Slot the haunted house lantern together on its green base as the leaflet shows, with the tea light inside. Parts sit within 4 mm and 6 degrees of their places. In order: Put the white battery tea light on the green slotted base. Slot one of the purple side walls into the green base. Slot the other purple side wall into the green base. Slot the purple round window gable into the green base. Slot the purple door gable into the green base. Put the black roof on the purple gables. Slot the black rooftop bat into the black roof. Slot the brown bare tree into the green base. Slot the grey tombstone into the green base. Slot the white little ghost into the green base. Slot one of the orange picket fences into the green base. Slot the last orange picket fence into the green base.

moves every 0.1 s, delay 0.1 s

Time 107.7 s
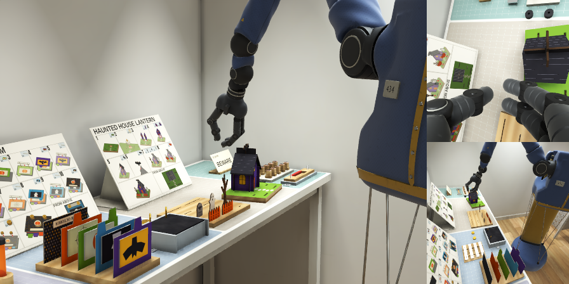C510 R505590794475587541585540466012t500482677i515517678m485517678e569410759

R486506446498505497500e469513500
R498501448498506489500e480519510
R505497459499507483500e481524515
R508497470500507480500e468522506
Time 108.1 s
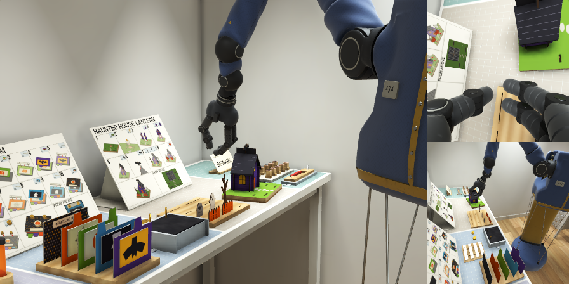C510 R500593772484590542585534459012t500482677i515517678m485517678e557415760

R508498477502507479500e454516490
R508499480503507479500
R509500481504506479500e447523484
R510502482506506479500e448538497
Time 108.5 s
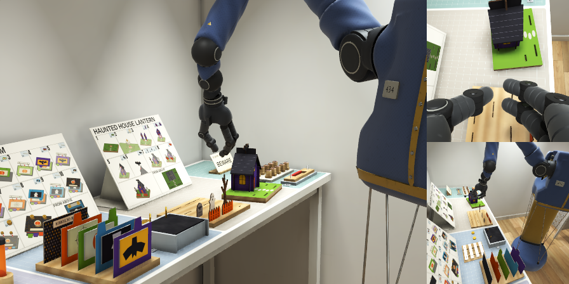C510 R504592763515588544587510451012t500482677i515517678m485517678e541422757

R510512486506506482500e450548504
R507525493505504488500e455547502
R504529498503502494500e462534494
R502525498e473521491
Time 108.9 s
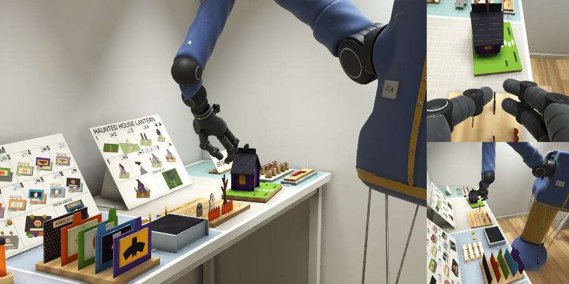C510 R507600759536579549584495446012t500482677i515517678m485517678e522437756

R502514498e485512495
R503505499
hold
hold
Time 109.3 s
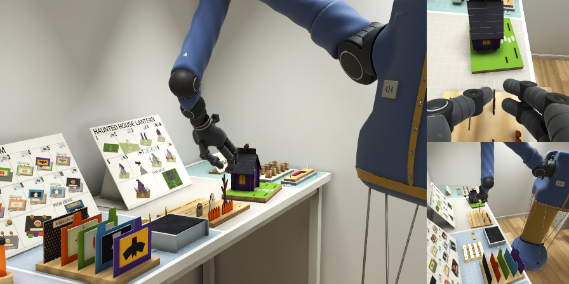C510 R507605758537579549584494446012t500482677i515517678m485517678e514442753

hold
R499506500
R498514500500499500500
R499520500
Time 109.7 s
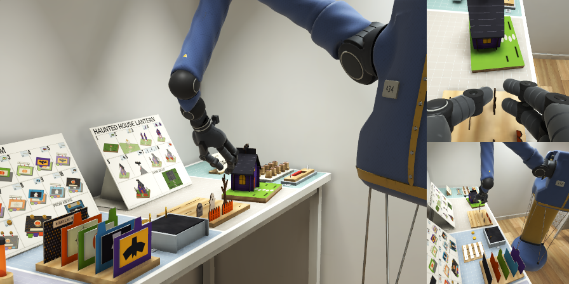C510 R507607758537579549584494446012t500482677i515517678m485517678e514443753

R500523499
R502524499
R502523499
R502518499
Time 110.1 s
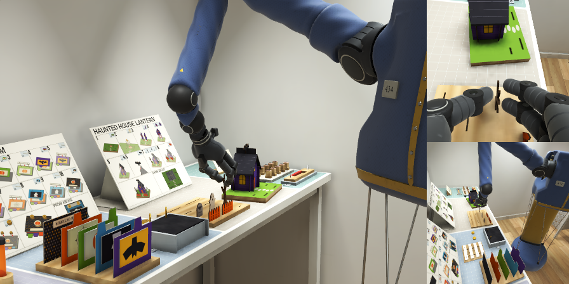C510 R506618759537579550584494446012t500482677i515517678m485517678e508452754

R501513499t500504500i500496500m500496500
R501507499t500505500i500495500m500495500
Rt500505500m500495500
Rt500505500i500495500m500495500
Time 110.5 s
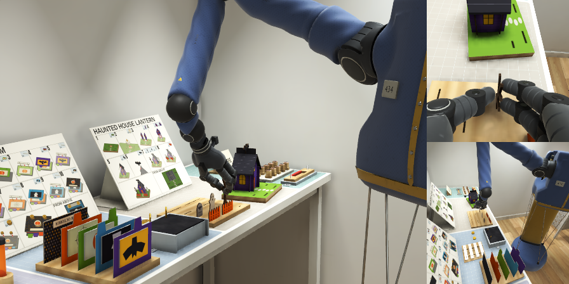C510 R507623758537579550584494447005t500486677i515513678m485513678e505458755

Rt500505500i500495500m500495500
Rt500501500i500495500m500499500
Rt500503498i500498499m500497498
Rt500508496i500495497m500493497
R501494500t500513494i500492496m500490496
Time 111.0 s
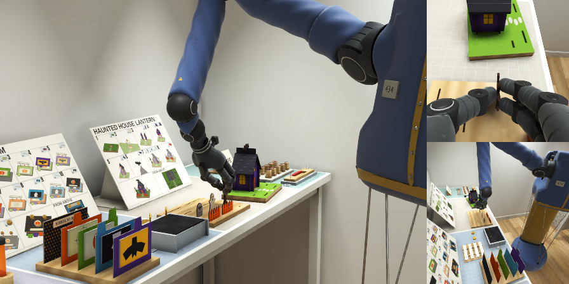C510 R507623758537579550584494447000t500488677i515510679m485511679e506458755

R501488500i500492496m500490496
R502480500m500490496
R503475500500499502500i500491497e512479498
R504475504499497507500e519466496
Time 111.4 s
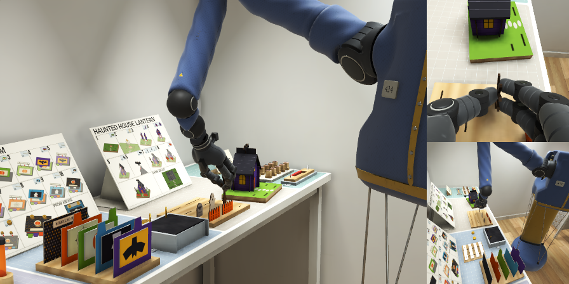C510 R507619759537579549584494447000t500489676i515510678m485510678e508455755

R506476508498496512500i500491496e525456492
R510478513498494516500e530450490
R513482517497493520500e536452491
R519483523498492520500e542459500
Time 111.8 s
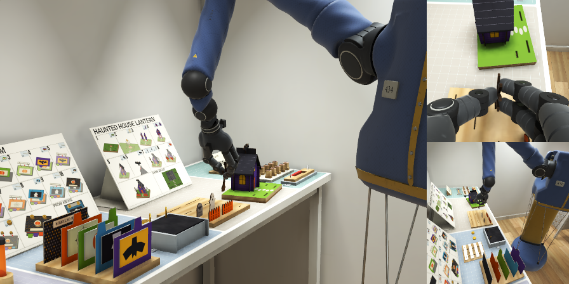C510 R508610762521584550587507452000t500489676i515509678m485510678e518436751

R527483531499492515500e543467506
R533484534501494507500e538476508
R536486532503497496500e532491516
R534490526504499487500e512503513
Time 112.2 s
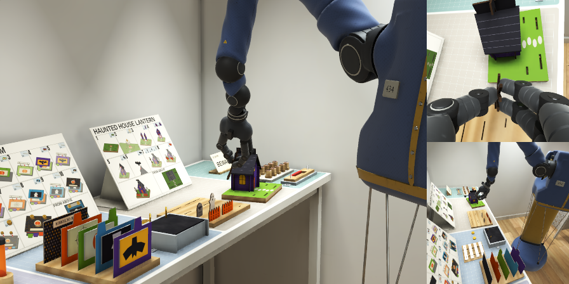C510 R518603774497587549589525461000t500489676i515509678m485510678e535420751

R528499517504502480500e479515501
R520511509504503478500e455530495
R512527503504503482500
R507534501503502488500
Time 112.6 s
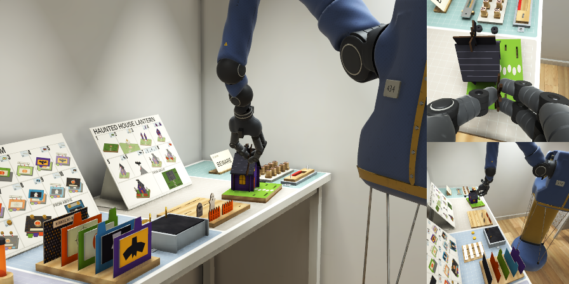C510 R530603783518583553592505461000t500489676i515509678m485510678e531424753

R505530500
R504519500
R503507498500500500500
R501500498
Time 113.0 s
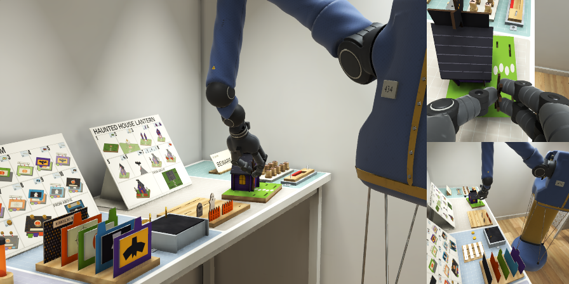C510 R532616784528579555591496460000t500489676i515509678m485510678e520440757

hold
hold
hold
hold
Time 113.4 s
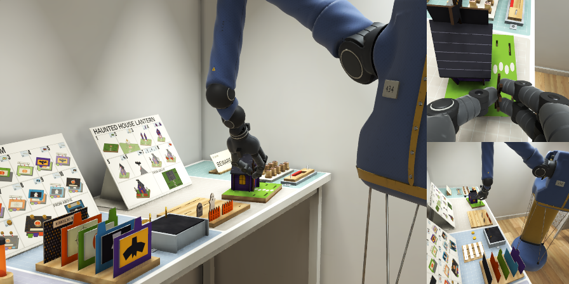C510 R532616783528579555591496460000t500489676i515509678m485510678e520441757

R503500500
R504502499
R504504499500501500500
R503504500
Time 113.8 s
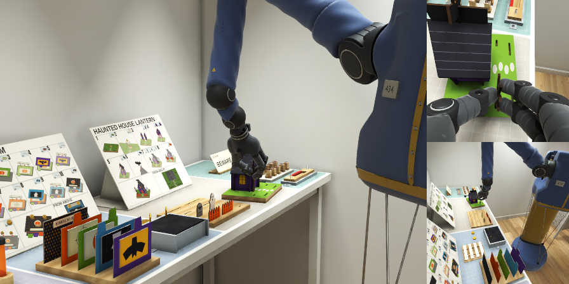C510 R533617783528579555591496460000t500489676i515509678m485510678e519442758

R502504500
R501504499
R501503499
R501501500
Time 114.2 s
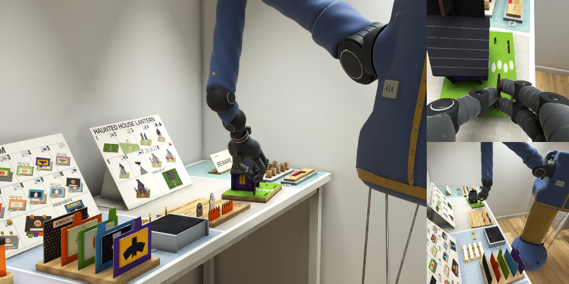C510 R533619783528579554591496459000t500489676i515509678m485510678e519444759

R501501500
R501501499
R501501499
R501501500
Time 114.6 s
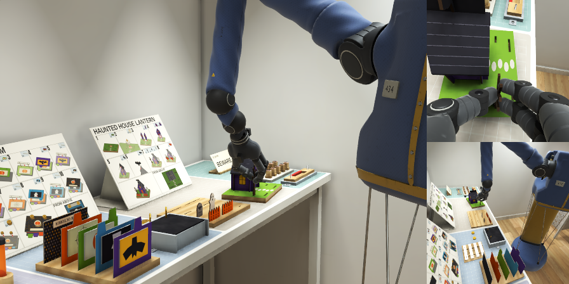C510 R533621783528579554591496459000t500489676i515509678m485510678e518446760

R501502500
R501503499
R502504499
R502503499e497506501
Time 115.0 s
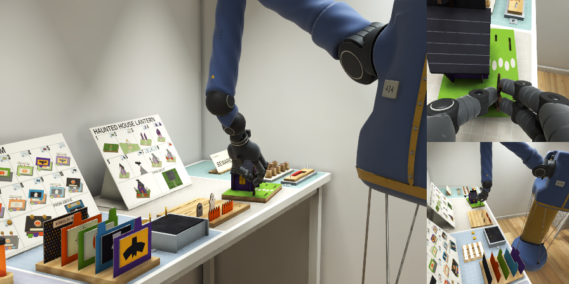C510 R533622783528579554591496459000t500489676i515509678m485510678e518447760

hold
R501498499
hold
hold
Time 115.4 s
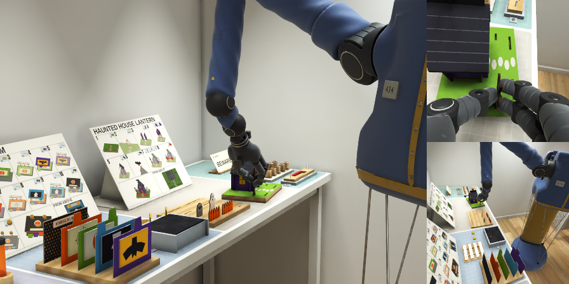C510 R533623783528579554591496459000t500489676i515509678m485510678e517448760

hold
hold
hold
Rt500508496i500494497m500493497e502504506
Rt500502499i500498499m500498499
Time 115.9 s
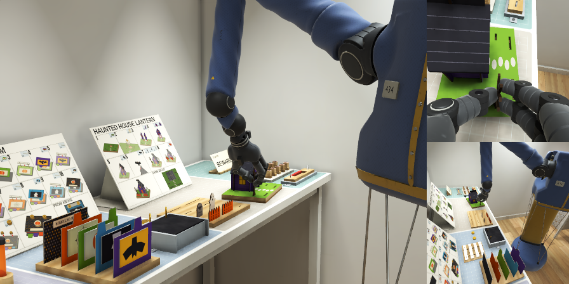C510 R533623783528579554591496459000t500489676i515509678m485510678e517448760

Rt500499500i500501500m500501500
Rt500498500i500502500m500502500
Rt500497500i500503500m500503500
Rt500496500i500504500m500505500
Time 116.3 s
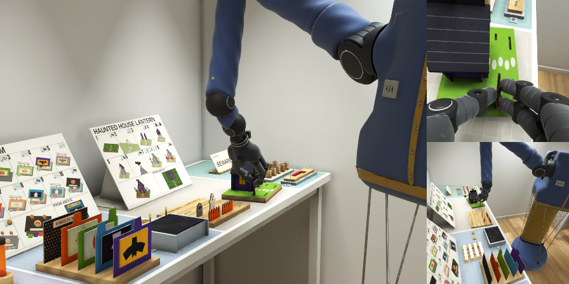C510 R533623783528579554591496459002t500487676i515512678m485512678e518448761

Rt500495500i500505500m500505500
hold
hold
hold
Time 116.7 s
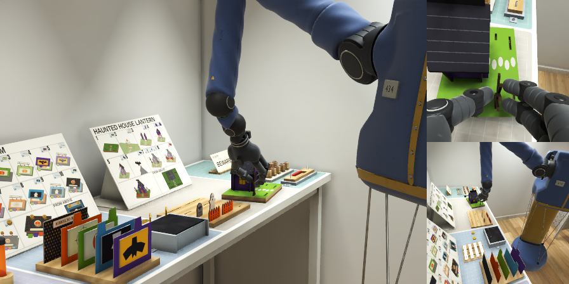C510 R533623783528579554591496459012t500482676i515516678m485517678e518448761

hold
R501498499
R501495500
R501488500
R501477499500500501500
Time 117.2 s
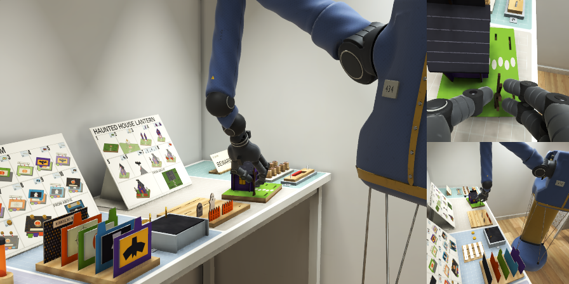C510 R533622783528579554591496459013t500482676i515517678m485517678e518447761

R500463498498500502500
R497455497496500504500e530448482
R491459493494499508500e534447480
R484467489492498512500e542455489
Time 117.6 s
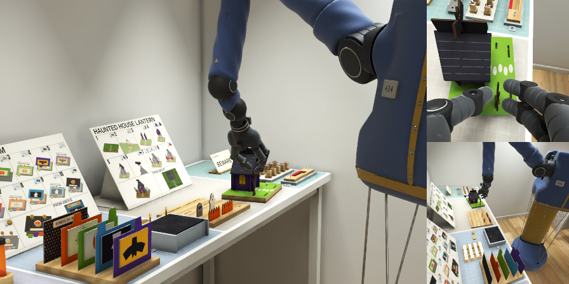C510 R532609783525581552591497459013t500482676i515517678m485517678e526431755

R478472486491498515500e551463500
R470477480490498518500e555472509
R463483473490497520500e552484515
R459489467491497520500e542495519
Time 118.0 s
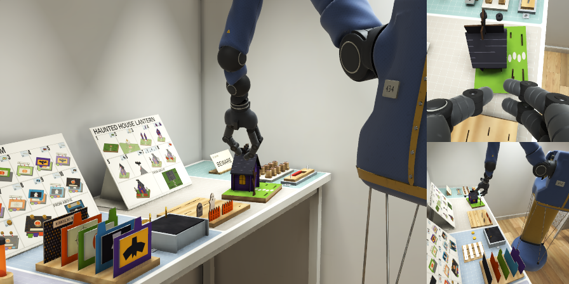C510 R522597776505590542591512462013t500482676i515517678m485517678e546413752

R457493461490497519500e530505520
R456496457489498515500
R459498454487499511500
R464502450485499508500
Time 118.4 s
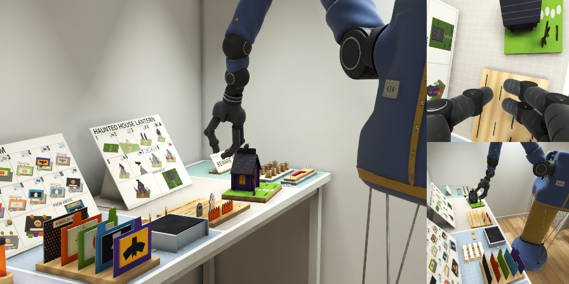C510 R503594760480594529587530462013t500482676i515517678m485517678e559412758

R470504451483499506500e507521525
R478507454479499501500e509524527
R486509461476498497500e512527530
R493512468475498496500e512531532
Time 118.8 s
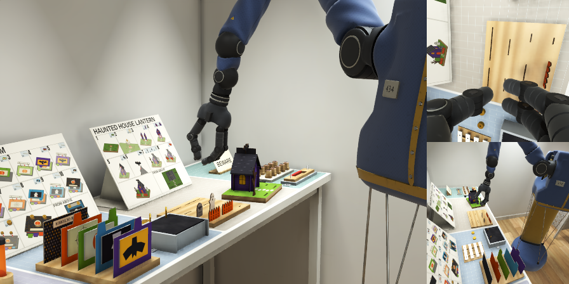C510 R489596740474596506585526455013t500482676i515517678m485517678e562419766

R497516475475498496500
R500523480475498496500
R502530484476498497500
R502538489481498498500
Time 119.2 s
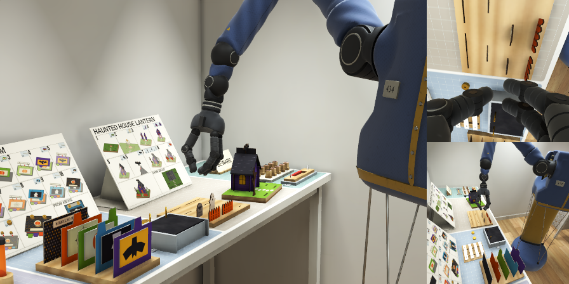C510 R487602728480594471588504452013t500482676i515517678m485517678e566433779

R503541494488499500500
R502533497494500500500
R502520498
R502508499
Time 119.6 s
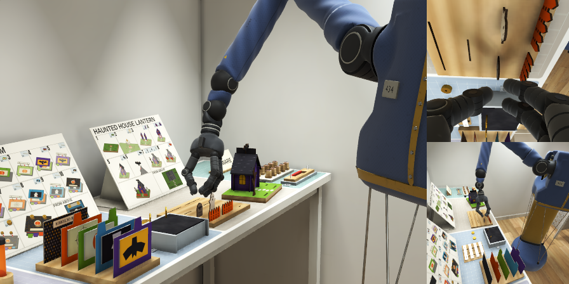C510 R487618724482586453588493454013t500482676i515517678m485517678e562451788

hold
hold
hold
R501505499
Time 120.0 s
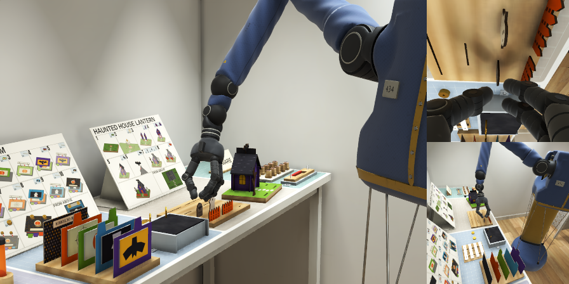C510 R487620724482586453588493454013t500482676i515517678m485517678e561453789

R502511499
R502515499
R501516500500500501500
R501514499
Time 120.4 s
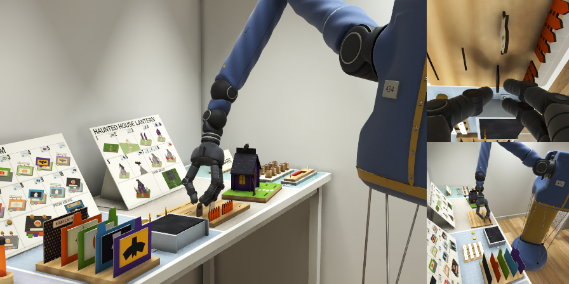C510 R487625724482586453588493454013t500482676i515517678m485517678e559456790

R501509499t500504500i500497500m500495500
R501504500i500496500
Rt500505500i500496500m500494500
R501499499t500505500i500496500m500494499
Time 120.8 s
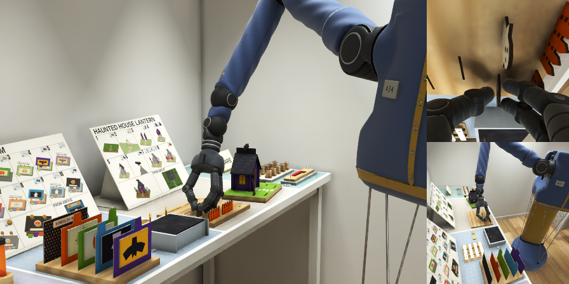C510 R487630724481586453588494454008t500484676i515515678m485514678e557461791

R501499499t500504500i500496500m500494500
Rt500502500i500496500
Rt500499500i500495500m500500499
R501498499t500504498i500498499m500497498
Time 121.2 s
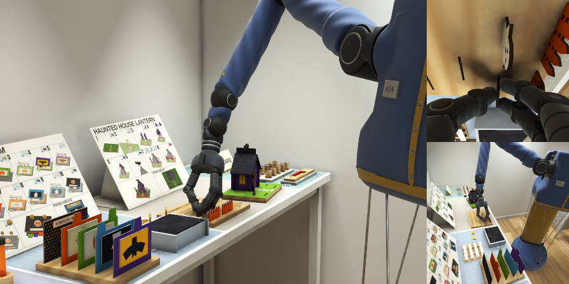C510 R487630724481586453588494454000t500488677i515511678m485510679e557461791

R501494499t500509496i500496497m500493496
R501489500t500514494i500493496m500490496
R502480500i500492496m500490496
R505473502501500500500
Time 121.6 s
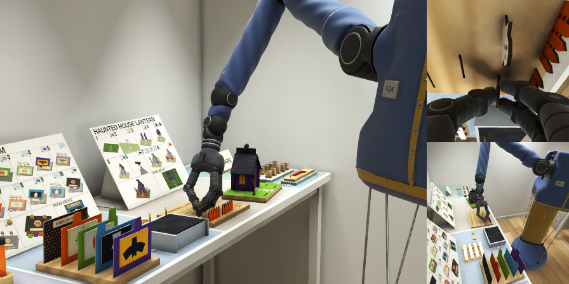C510 R487628724481586453588494454000t500489676i515510677m485509678e558459791

R514466508503500501500m500490496
R525463516505500502500
R537466525508500503500
R546474532511500503500
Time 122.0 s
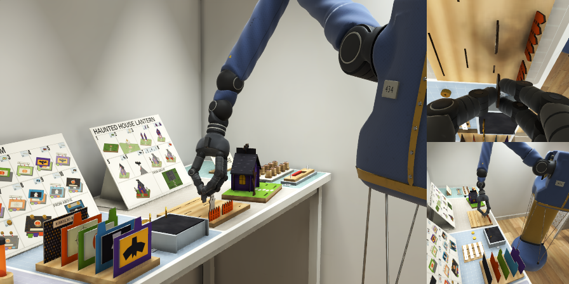C510 R493615728480588457588497453000t500489676i515510677m485509678e566444786

R549482537512500503500e525460479
R550488539512500502500e522466480
R549492540512500501500e520473483
R548494542511500500500e518479486
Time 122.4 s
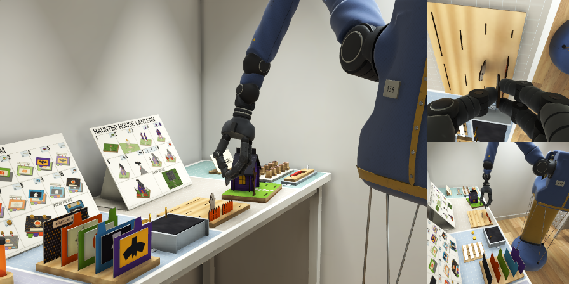C510 R513607743476593472588509453000t500489676i515510677m485509678e578425776

R546495543510500499500
R545496545509499498500
R543497547507498497500
R540498549505498497500
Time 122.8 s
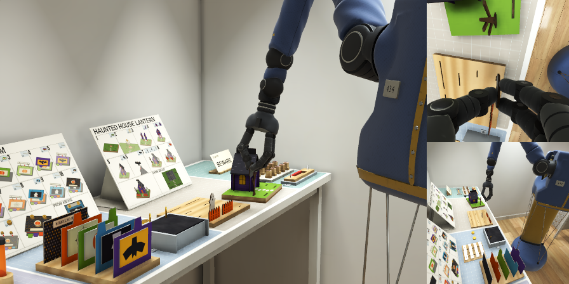C510 R532605762476596486588516456000t500489676i515510677m485509678e587416770

R537499552503499497500
R533499554502498497500
R528500557501498497500
R521501559499497497500
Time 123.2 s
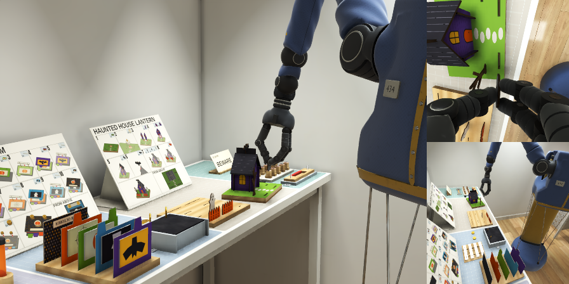C510 R549605785480597490590515459000t500489676i515510677m485509678e592415769

R511503560491496497500
R501505560483496497500
R492511553479496498500
R486518542478496499500
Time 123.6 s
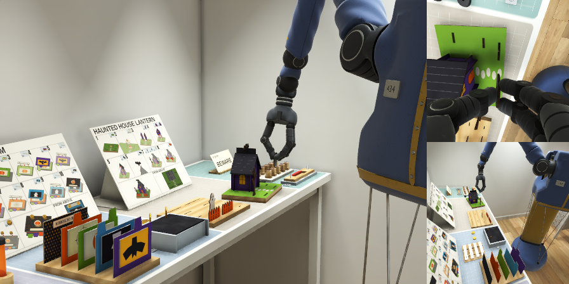C510 R554607811484596476593506463000t500489676i515510677m485509678e591424778

R486529526483496499500
R490536513489497499500
R494532503
R497522498
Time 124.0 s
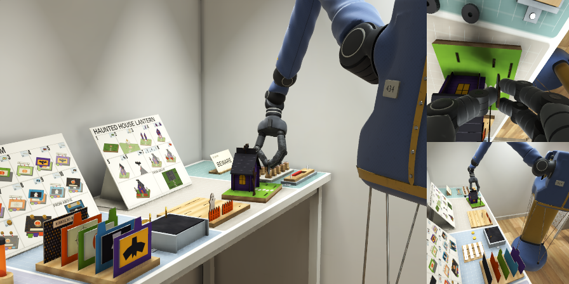C510 R550618824488587451595495468000t500489676i515510677m485509678e588448793

R500511497
hold
hold
hold
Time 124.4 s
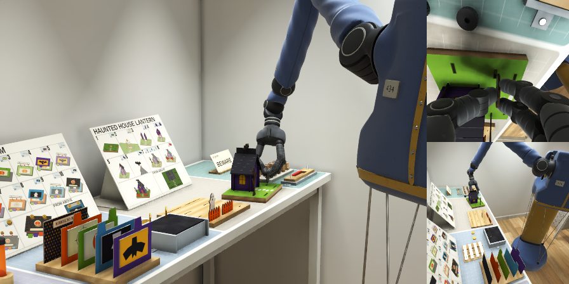C510 R549625823488586451595495468000t500489676i515510677m485509678e586454795

hold
hold
R499499498
hold
hold
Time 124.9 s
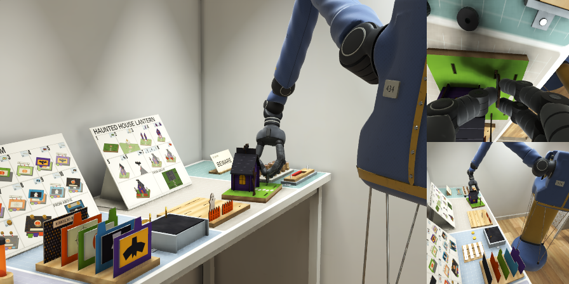C510 R549625823488586451595495468000t500489676i515510677m485509678e586454795

hold
R499498499
R498498500500498501500
R498500500501498502500
R499502499501499501500
R500503499
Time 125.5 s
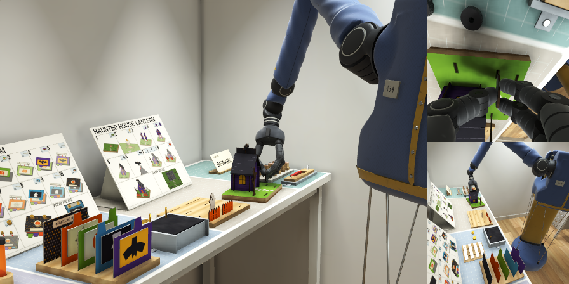C510 R548625824488586451595496470000t500489676i515510677m485509678e586454795

R500503499
R500502499
R500501499
R500500499
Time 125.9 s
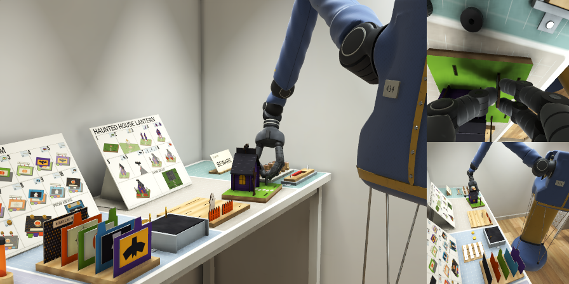C510 R548627824488587451595497470000t500489676i515510677m485509678e585455796

R500501499
R501501499
R500502499
R500503499
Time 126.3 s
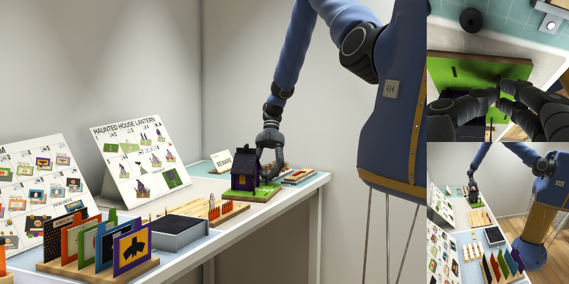C510 R548628824488587451595497470000t500489676i515510677m485509678e585456796

R500504499
R500503499
hold
R500498499
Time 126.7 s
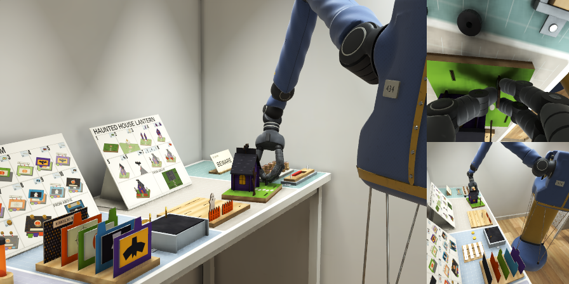C510 R548630824488587451595497470000t500489676i515511677m485509678e585457797

hold
R500499499
hold
hold
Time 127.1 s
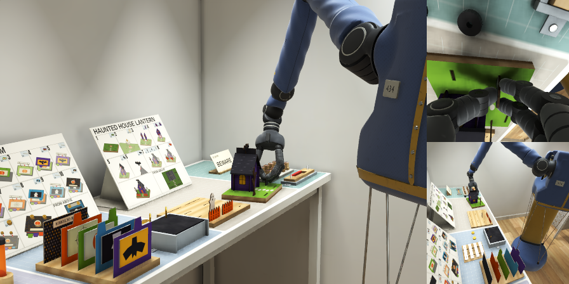C510 R548629824488587451595497470000t500489676i515511677m485509678e584457797

hold
Rt500507497i500494498m500494498
R500498499t500502499i500499499m500498499
Rt500499500i500501500m500501500
Rt500498500i500502500m500502500
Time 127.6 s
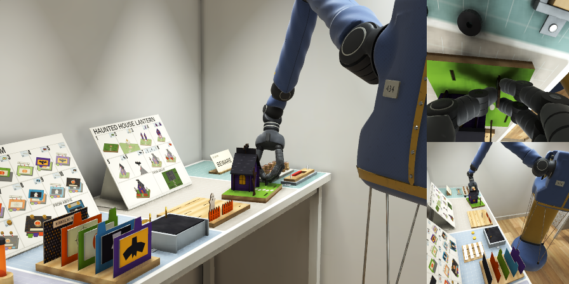C510 R548629824488587451595497470000t500489676i515511678m485509678e585457797

Rt500497500i500503500m500504500
Rt500495500i500505500m500506500
hold
Rt500497500i500502500
